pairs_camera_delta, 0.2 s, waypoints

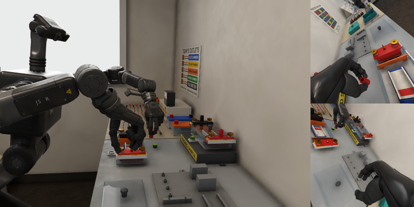R -83 124 655, -3 98 19, 80 -10 60, 33, tips 15 22 124, 24 70 125, 7 71 125, -10 40 66, -21 39 59. L -19 128 1055, -2 98 20, -38 -19 90, 9, tips 15 -34 124, 24 -57 125, 6 -59 125, -10 -42 56, -22 -42 51. Base. Camera 442, 3 -98 -19

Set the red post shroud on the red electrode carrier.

R: position x=+0 y=+0 z=+0 rotation rx=+0.0 ry=+0.0 rz=+0.0 grip=-1 thumb thumb_x=+0 thumb_y=+0 thumb_z=+0 ring ring_x=+0 ring_y=+0 ring_z=-1 little little_x=-1 little_y=+0 little_z=+0 | L: position x=-32 y=-8 z=-54 rotation rx=-0.1 ry=+0.0 rz=+0.2 grip=-9 thumb thumb_x=+2 thumb_y=-15 thumb_z=-5 index index_x=-2 index_y=+8 index_z=-3 middle middle_x=+0 middle_y=+7 middle_z=-3 ring ring_x=+0 ring_y=-2 ring_z=-1 little little_x=+0 little_y=+0 little_z=+0 | base forward=+0 left=+0 turn_left=+0.0
